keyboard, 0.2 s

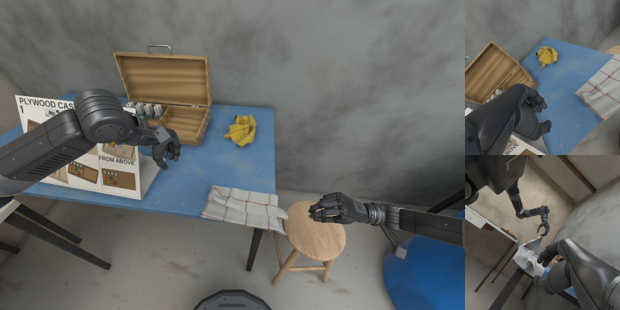R 259 548 257, -81 57 11, -56 -82 8, 24, tips 15 27 124, 23 66 126, 6 66 125, -10 40 66, -21 39 60. L -177 387 343, -3 100 -8, -34 -8 -94, 25, tips 15 -27 124, 21 -66 125, 4 -67 125, -13 -67 122, -28 -69 109. Base. Head 0 42. Camera 560, 0 73 69, 100 0 0

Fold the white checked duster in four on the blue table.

R> a4 f1 w1 x3 thumb 0 2 0 index 0 -3 0 middle 0 -3 0 L> d9 f7 w2 k2 q3 x3 thumb 0 -2 0 middle 0 3 0 ring 0 2 0 little -1 2 0
